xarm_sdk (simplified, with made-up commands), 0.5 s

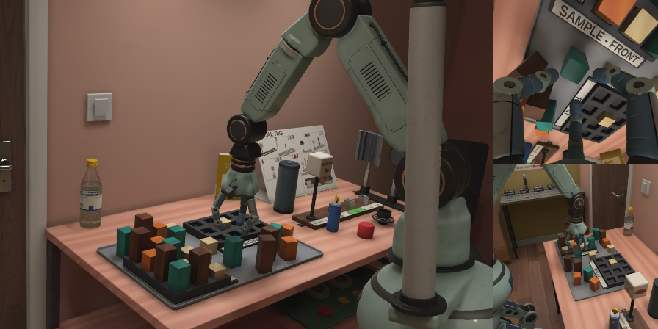R 417 4 110, 1 0 -100, 98 -18 1, 50, tips 0 -33 146, 29 16 146, -29 17 147. Base. Camera -327 1061 646, 55 -79 -28, -80 -59 11
arm.set_servo_cartesian([416.7, 3.8, 110.2, 179.5, -0.2, 79.4])
arm.set_gripper_position(302)
arm.move_thumb(0.0, -33.0, 146.3)
arm.move_index(28.8, 16.4, 146.4)
arm.move_middle(-29.1, 16.5, 146.6)
base.move(0.0, 0.0, 0.0)

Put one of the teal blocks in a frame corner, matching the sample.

arm.set_servo_cartesian([409.3, 10.3, 103.1, 180.0, -0.4, 79.4])
arm.set_gripper_position(300)
arm.move_index(28.9, 16.5, 146.3)
arm.move_middle(-29.5, 16.8, 146.5)
base.move(0.1, 0.0, 0.0)
